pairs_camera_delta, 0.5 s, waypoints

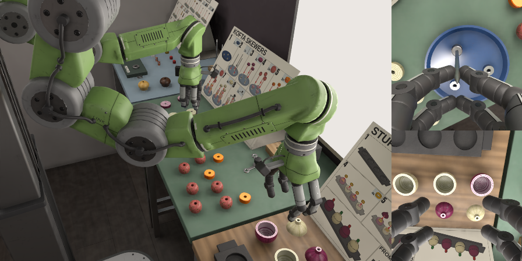R 199 151 789, 1 80 59, -42 -54 73, 56, tips 18 -36 147, 18 36 147, -18 36 147, -18 -36 147. L -15 -88 1233, 1 80 59, -23 58 -78, 1, tips 19 9 147, 18 -8 147, -18 -6 146, -18 6 146. Base. Camera 795, -1 -80 -59

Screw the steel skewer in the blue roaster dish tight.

R: position x=+0 y=+0 z=+0 rotation rx=+0.0 ry=-0.2 rz=+0.2 grip=+1 thumb thumb_x=+0 thumb_y=+1 thumb_z=+0 index index_x=+0 index_y=+1 index_z=+0 middle middle_x=+0 middle_y=+1 middle_z=+0 ring ring_x=+0 ring_y=+0 ring_z=+0 | L: position x=+2 y=+8 z=-10 rotation rx=-0.3 ry=-32.1 rz=-24.0 grip=+15 thumb thumb_x=+0 thumb_y=+8 thumb_z=-1 index index_x=+0 index_y=-9 index_z=-1 middle middle_x=+0 middle_y=-8 middle_z=+0 ring ring_x=+0 ring_y=+9 ring_z=+0 | base forward=+0 left=+0 turn_left=+0.0
